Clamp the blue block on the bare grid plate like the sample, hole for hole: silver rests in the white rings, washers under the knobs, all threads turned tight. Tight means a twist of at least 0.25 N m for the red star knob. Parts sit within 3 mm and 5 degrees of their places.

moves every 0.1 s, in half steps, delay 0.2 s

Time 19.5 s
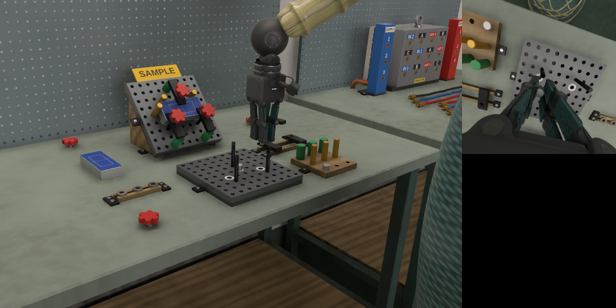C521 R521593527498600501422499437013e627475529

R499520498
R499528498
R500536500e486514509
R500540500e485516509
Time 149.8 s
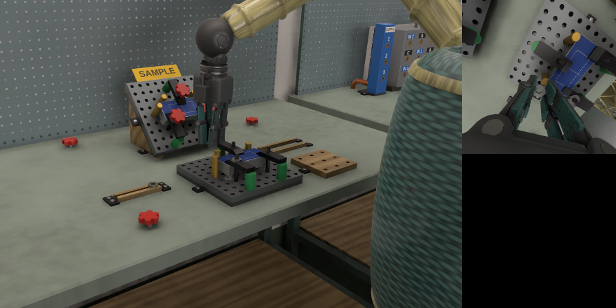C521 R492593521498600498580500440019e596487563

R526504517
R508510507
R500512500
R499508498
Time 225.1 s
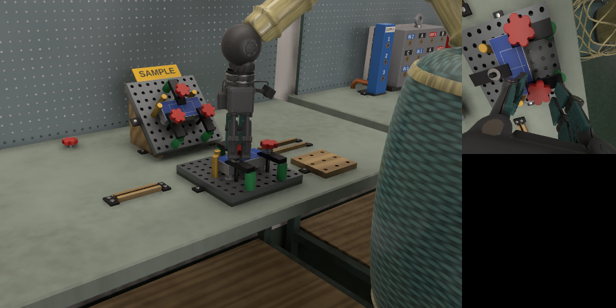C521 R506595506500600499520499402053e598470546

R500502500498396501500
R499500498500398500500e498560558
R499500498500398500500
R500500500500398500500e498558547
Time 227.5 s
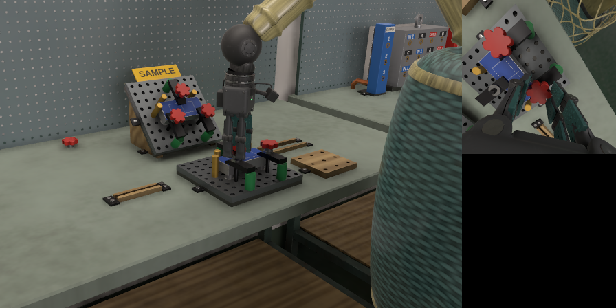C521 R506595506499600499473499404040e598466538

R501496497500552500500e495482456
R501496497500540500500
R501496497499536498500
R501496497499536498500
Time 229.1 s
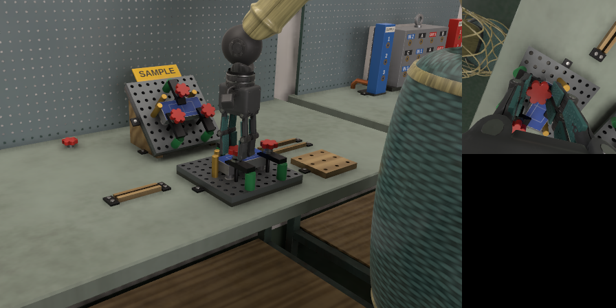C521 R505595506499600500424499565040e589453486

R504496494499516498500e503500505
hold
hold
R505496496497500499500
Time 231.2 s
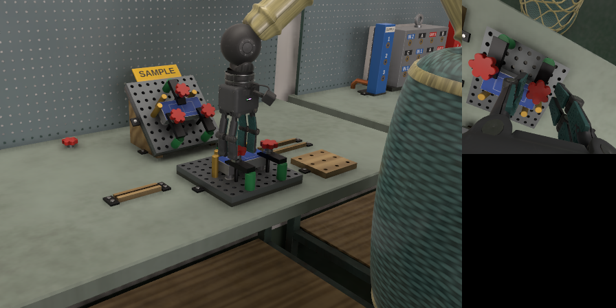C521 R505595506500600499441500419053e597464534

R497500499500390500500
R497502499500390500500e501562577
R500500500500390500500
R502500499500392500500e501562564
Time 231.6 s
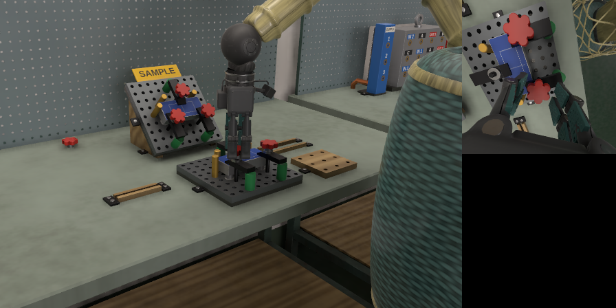C521 R506595506500600499510499400053e599476553

R499500498500392500500
R500502500500390500500e498562552
R499500498500390500500
R500500500500398500460e497556541
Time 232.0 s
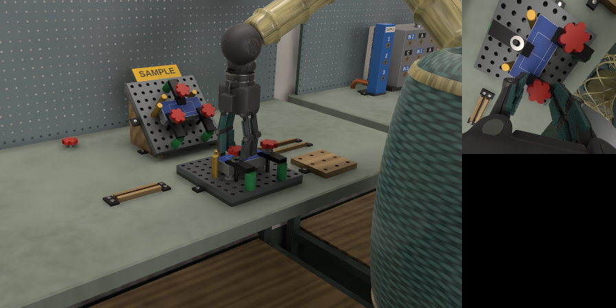C521 R506595506500600499580500440053e598489567

R500502500500436500460
R500504500500486500460
R497502499500544500490
R497502499498590501490e505454469
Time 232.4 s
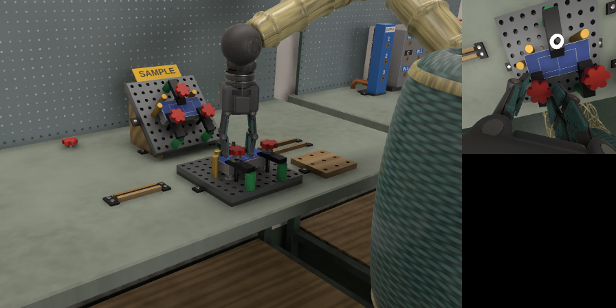C521 R506595506500600499599500516042e598500575

R497502499500610500490e504446461
R499502498500608500500
R500502500500580500500
R500502500502552499500e500470471
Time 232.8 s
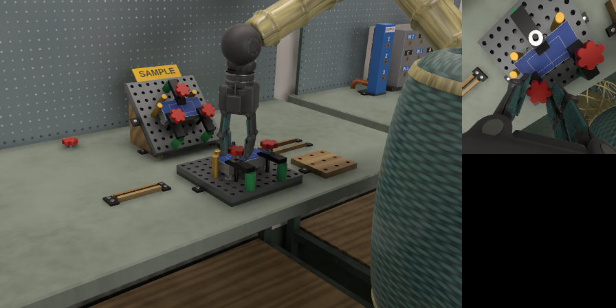C521 R506595506500600499593499463041e598492570

R500502500502542499500
R500502500500538500500
R500500500500538500500
R500500500500542500500e498478477
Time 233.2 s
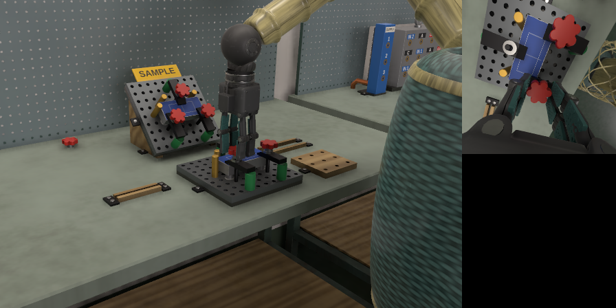C521 R506595506500600499566499425041e599485563

R499500498502568499500
R499500498502594499500e495450438
R499500498502608499500
R502500499500606500500
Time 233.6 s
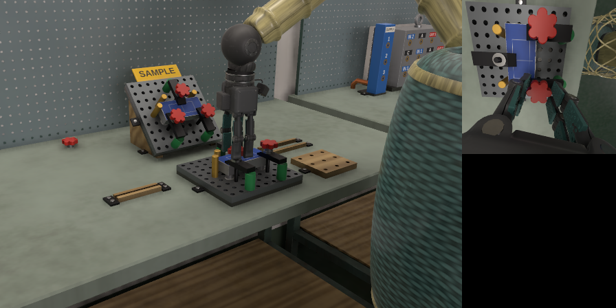C521 R506595506500600499533499406041e599478556

R502500499500580500500
R501500497502552499500e495476460
R502500499499538498500
R502500499499536498500
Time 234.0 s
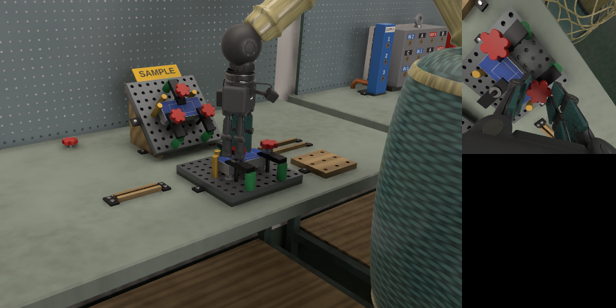C521 R505595506499600499462499407041e598467541

R501500497502536499500
R501500497500540500500
R503500496499566498500
R503500496501594497500e489464410
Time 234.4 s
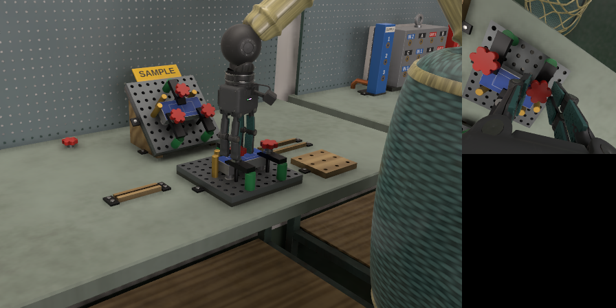C521 R505595506499600499437499422041e597464535

R503500496501608497500
R503500496501610497500e485470397
R505500496501608497500
R504500494501610497500e480480390
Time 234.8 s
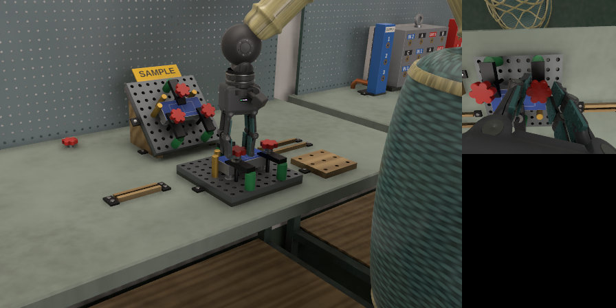C521 R505595506499600498403499476040e595457518

R504500494502612495500
R504498494502602495500e476494396
R502498495500564496500
hold
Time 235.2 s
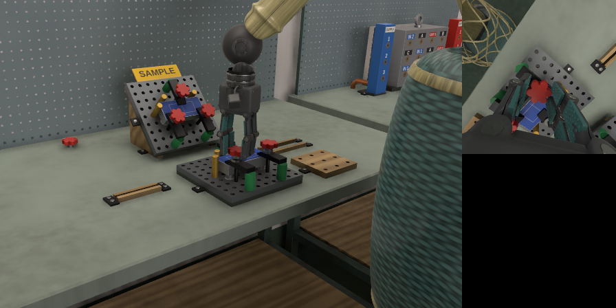C521 R505595507498600499417499555040e592453496

R502498495
hold
R499500498500500500500
hold
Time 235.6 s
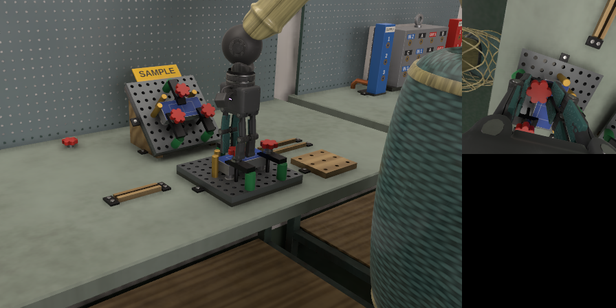C521 R505595507499600500436499577040e590453487

hold
hold
R500500500500500500500
hold
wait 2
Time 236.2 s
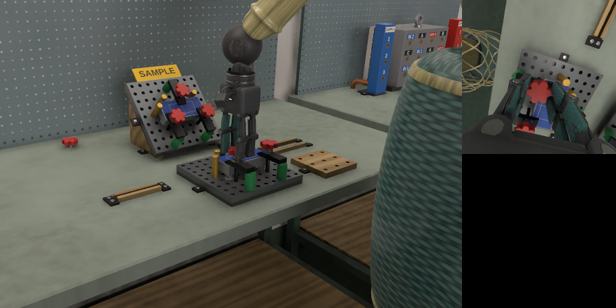C521 R505595507499600500436499577040e590453487

R500500500499492498512
R501500497499452498500
R502498495499410498500e516504587
R502498499498392501500
R499500503498390501500
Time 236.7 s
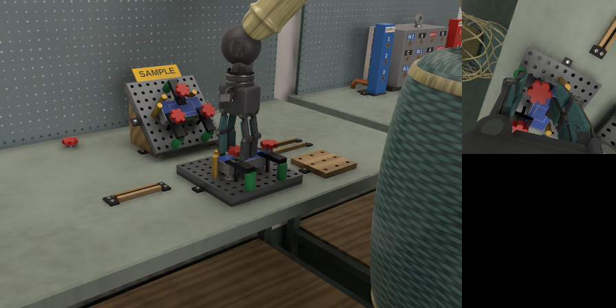C521 R506595506500600500420500559053e590453491

R498500501500392500500e515524603
R499500498500390500500
R500500500498390501500
R500500500498390501500e513540602
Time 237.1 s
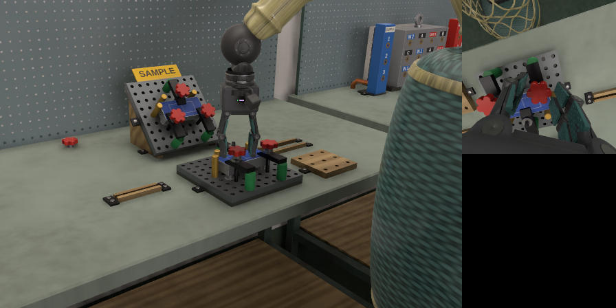C521 R505595506500600499402500480053e594456514

R497500499500390500500
R498502501501390502500e507552596
R500500500499392503500
R500500500498392501500e506560588
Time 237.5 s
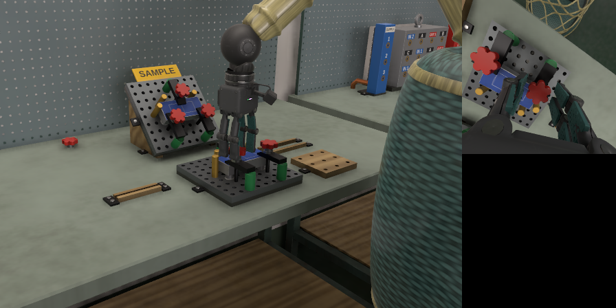C521 R506595506500600499441499419053e597464535

R500500500500390500500
R497502499500390500500e500562571
R499500498500390500500e498564567
R500500500500390500500e498564563
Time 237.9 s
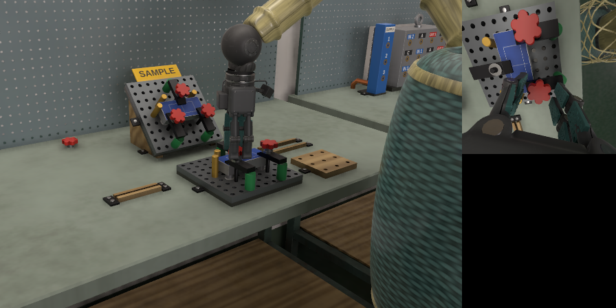C521 R506595506500600499520499402053e599477554

R500500500500390500500
R499502498500390500500e497560550
R500500500500392500500e496562548
R500502500500398500460
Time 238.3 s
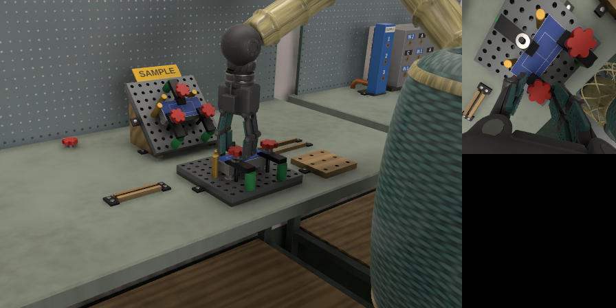C521 R506595506500600499591500459053e599490568

R500502500500436500460
R499502498500484500460e499510507
R499500498501544502460
R499500498500590500500e503456470
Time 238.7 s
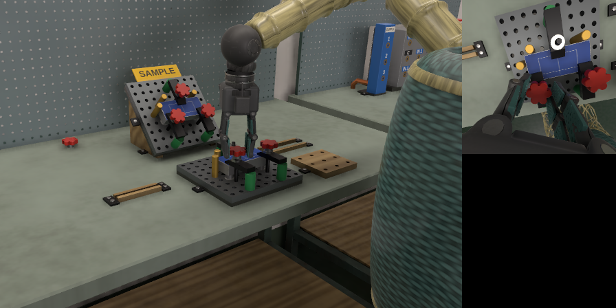C521 R506595506500600499599500516041e598501575

R499500498500608500500
R499500498500612500500e502442453
R499500498500612500500
R499500498500610500500e502438442
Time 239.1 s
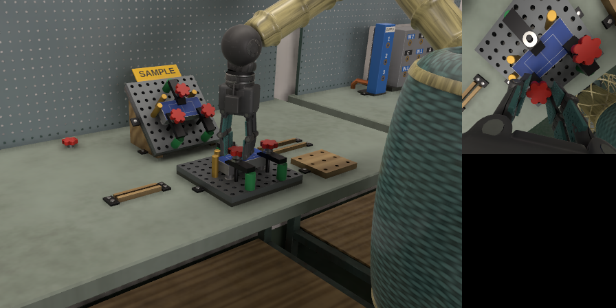C521 R506595506500600499589499454040e598493570

R498500496502612499500e496440435
R497500499501610497500
R497500499499610498500
R499500498500610500500e495440418
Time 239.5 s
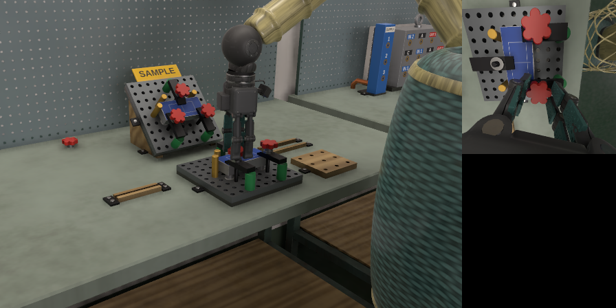C521 R506595506500600499524499403040e599480558

R499500498500610500500
R499500498500604500500e493450415
R499500498502578499500
R500498500499552498500
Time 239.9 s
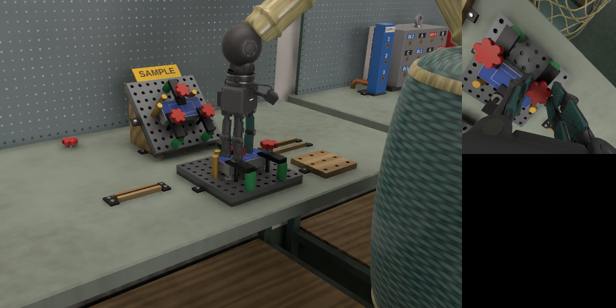C521 R506596506499600499445499417040e598467540

R500498500499538498500
R500498500502536499500e496486467
R499498498502536499500
R499498498502542499500
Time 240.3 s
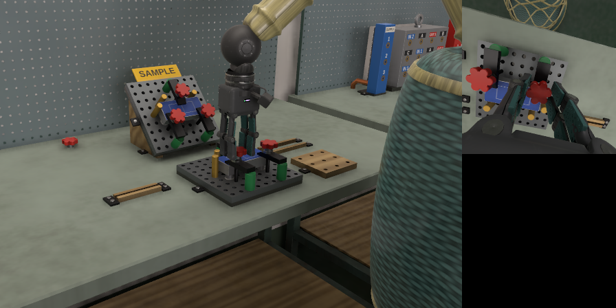C521 R506596506500600499416499445040e596461529

R501498497502568499500
R501498497501594497500e487472411
R501498497501606497500
R504498498501604497500e483480398
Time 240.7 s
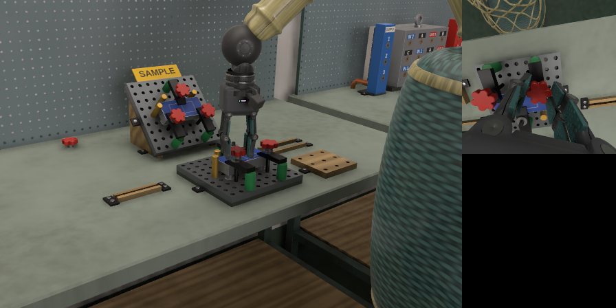C521 R505596506499600499401499486040e595458519

R503498496503580496500
R503498496503552496500
R504498498501538497500e492498464
R504498498499536498500
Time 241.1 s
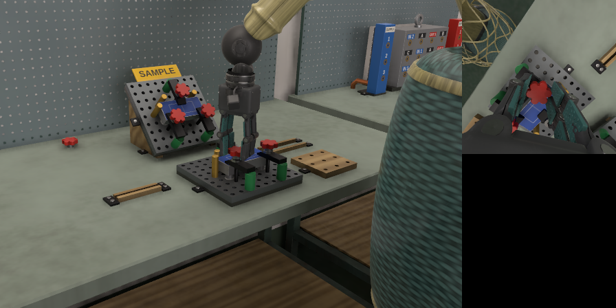C521 R505596506499600499414499551040e592453500

R504498498499536498500
R503498496500534496500
R503498496500520496500
hold
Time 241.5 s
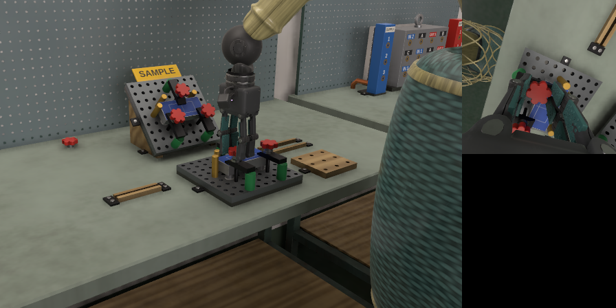C521 R505596506498600499429499571040e590453492

hold
R500500500500500500500
hold
hold
hold
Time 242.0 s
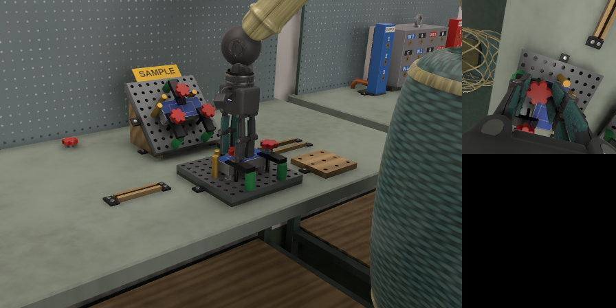C521 R505596506499600500436499577040e589453488

R504498498499452498513
R504498498497404499500e520504594
R502498499498388501500e522510613
R501500502498388501500
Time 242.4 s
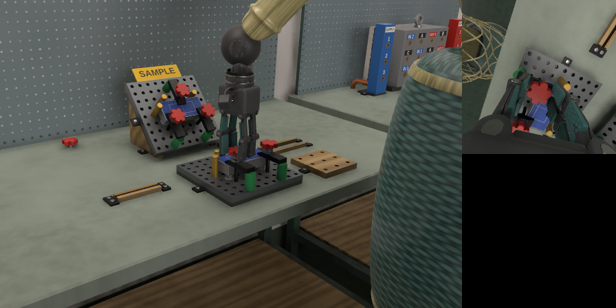C521 R505596506500600500427500568044e590453491

R499500498500390500500
R497500499500392500500e514530601
R498500501500390500500
R499500503498392501500e513542602
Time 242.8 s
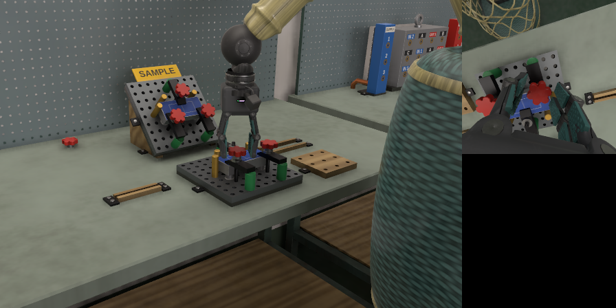C521 R506595506500600499402500480053e594456515

R500500500498392501500e512548601
R500500500501390502500
R500500500501390502500e507556590
R499500498500390500500
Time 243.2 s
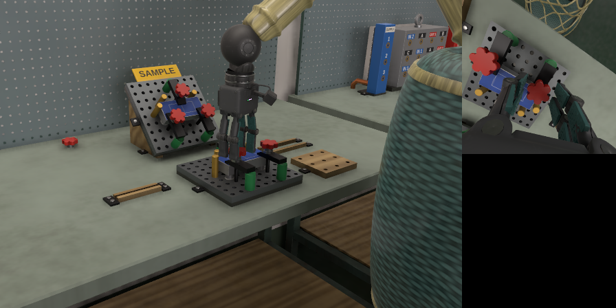C521 R506595506500600499441499420053e597465537

R498502501500392500500e501562579
R499502498500390500500
R499500498500392500500e499562564
R500500500500390500500
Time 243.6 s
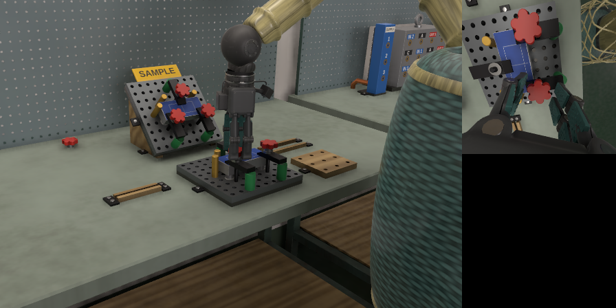C521 R505595506500600499530499405053e598478555

R501502502500390500500e498562556
R500500500500390500500
R499500498500392500500e496560544
R499502498500400500460
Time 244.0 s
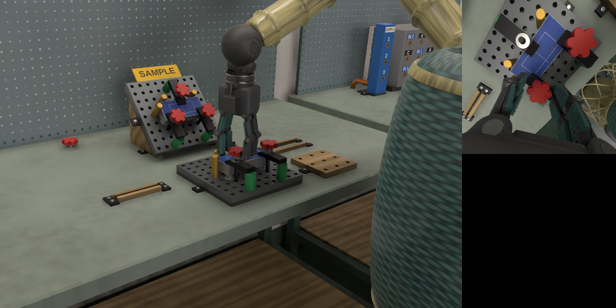C521 R506595506500600499591500459053e598491569

R500502500500438500460
R500502500500484500460e499510507
R499500498500542500460
R498500496500588500500e502456471
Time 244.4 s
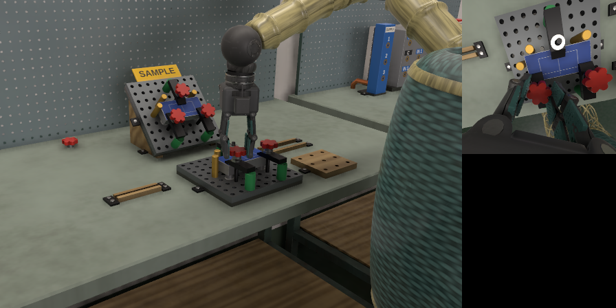C521 R506596506500600499599500516039e598501576

R498500496500608500500
R498500496500614500500e502440453
R498500496500614500500
R498500496500614500500e499438441
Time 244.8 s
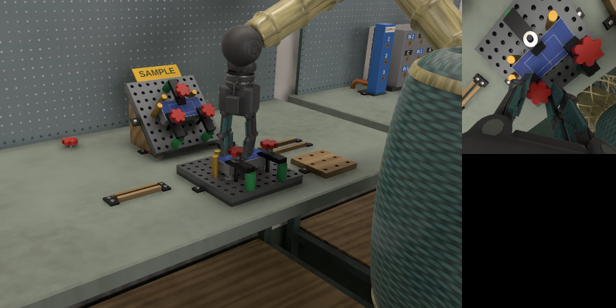C521 R506596506500600499593500465039e598494571

R498500496500612500500
R496500497499612498500e496438431
R496500497499612498500
R497500499499612498500e496442420
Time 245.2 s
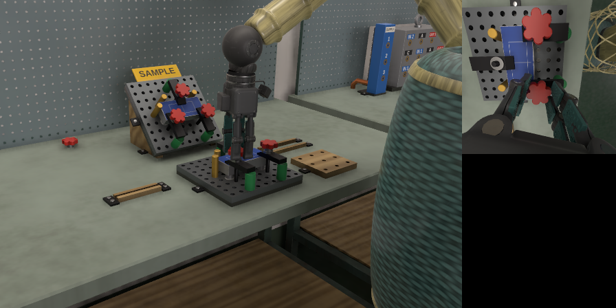C521 R506596506499600499526499403039e599481559

R497500499499612498500e494446417
R499500498499614498500e492448411
R499498498499612498500
R499498498499614498500e487456402
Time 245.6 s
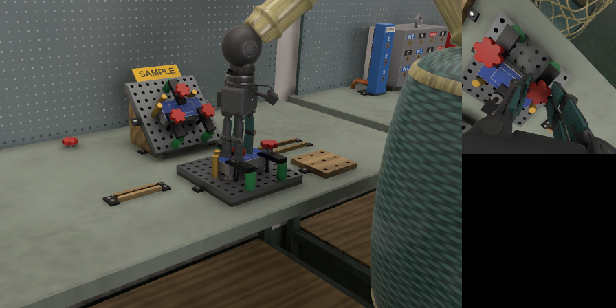C521 R506596506500600499455499411039e598468541

R499498498502612499500
R501498497502610499500e486466399
R502498499501612497500
R504498498501612497500
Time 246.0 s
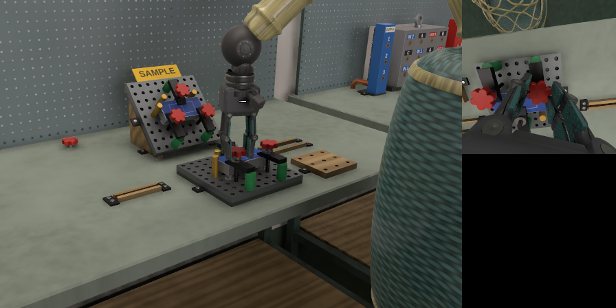C521 R505596506500600499403499474038e595458521

R503498496503612496500e481484388
R503498496503604496500
R504498498500564496500
hold
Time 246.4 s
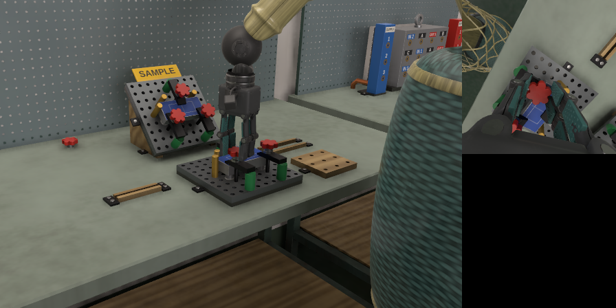C521 R505596506498600499423500564038e592453499

hold
R500500500500500500500
hold
hold
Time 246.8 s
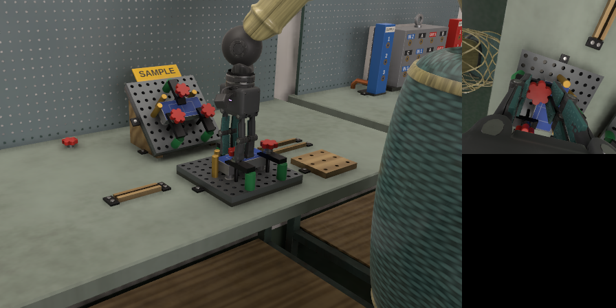C521 R505596506498600499436500577038e590453491

hold
R504498498501452497514
R504498498501406497500e516508585
R502498499499390498500
R501500502498390501500
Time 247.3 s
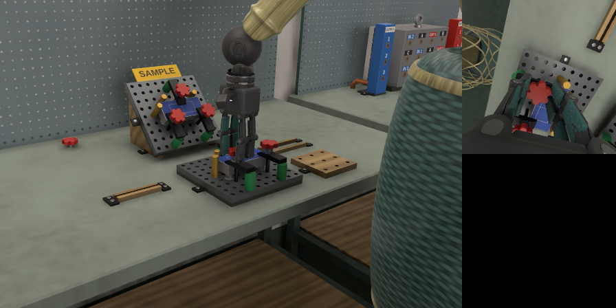C521 R505596506498600499433500574039e591453494

R497500499498388501500e518526609
R497500499500390500500
R499500503501390502500e513536602
R500500500499392503500
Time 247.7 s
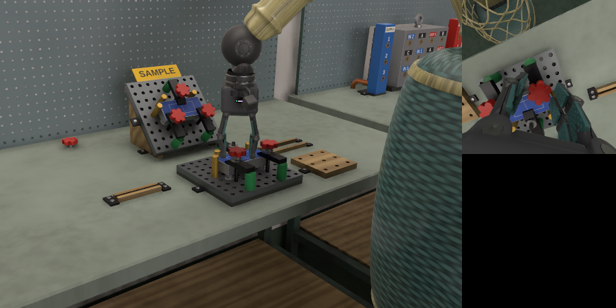C521 R506596506500600499401500490053e595457517

R500500500498392501500e509550600
R500502500500392500500
R497500499500390500500e506558588
R499500498500390500500
